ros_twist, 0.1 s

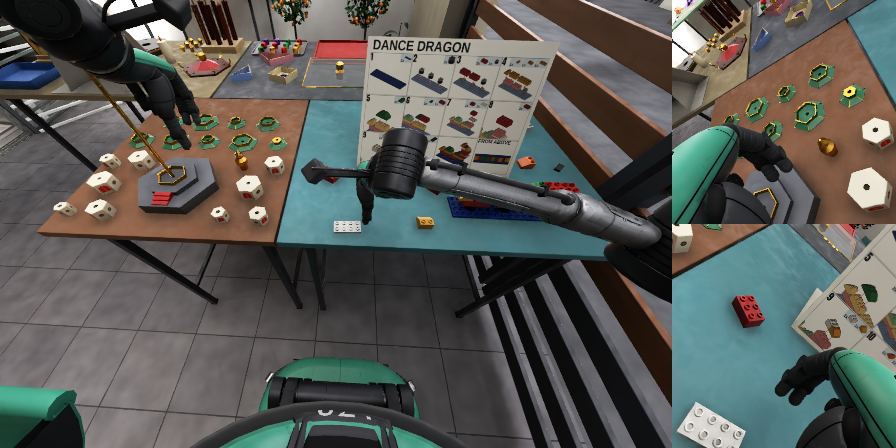R 472 -38 857, 0 0 -100, 100 3 0, 60, tips 15 9 124, 24 84 125, 6 84 125, -10 40 66, -21 39 60. L 513 286 1000, 0 1 -100, -96 -27 0, 60, tips 15 -9 125, 23 -84 126, 6 -84 125, -10 -41 66, -22 -39 60. Base. Head 3 44. Camera 163 4 1224, 57 4 -82, 5 -100 -1

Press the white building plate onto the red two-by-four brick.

right_twist: {linear: {x: -0.014, y: 0.099, z: -0.053}, angular: {x: 0.00, y: 0.00, z: 0.00}}
right_gripper: {position: 0.059}
right_thumb: {thumb_x: 0.000, thumb_y: 0.000, thumb_z: 0.000}
right_index: {index_x: 0.000, index_y: 0.000, index_z: 0.000}
right_middle: {middle_x: 0.000, middle_y: 0.000, middle_z: 0.000}
right_ring: {ring_x: 0.000, ring_y: 0.000, ring_z: 0.000}
right_little: {little_x: 0.000, little_y: 0.000, little_z: 0.000}
left_twist: {linear: {x: 0.000, y: 0.000, z: 0.000}, angular: {x: 0.00, y: 0.00, z: 0.00}}
left_gripper: {position: 0.060}
left_thumb: {thumb_x: 0.000, thumb_y: 0.000, thumb_z: 0.000}
left_index: {index_x: 0.000, index_y: 0.000, index_z: 0.000}
left_middle: {middle_x: 0.000, middle_y: 0.000, middle_z: 0.000}
left_ring: {ring_x: 0.000, ring_y: 0.000, ring_z: 0.000}
left_little: {little_x: 0.000, little_y: 0.000, little_z: 0.000}
cmd_vel: {linear: {x: 0.000, y: 0.000}, angular: {z: 0.00}}
head: {pan: 0.00, tilt: 0.00}
